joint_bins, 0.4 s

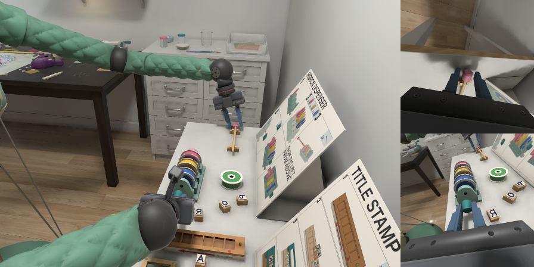R joints 21 73 -41 114 -56 37 -68, 654 -332 51, 31 82 -47, 94 -35 0, 21. L joints 60 28 -63 81 -114 73 -68, 933 71 24, 22 -32 -92, 88 -33 33, 32. Torso joints 667. Base. Camera 587 -900 549, 19 85 -49, 98 -20 1

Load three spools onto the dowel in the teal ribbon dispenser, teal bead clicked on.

128 128 128 128 128 128 128 22 128 128 128 128 128 128 128 21 128 128 128 128
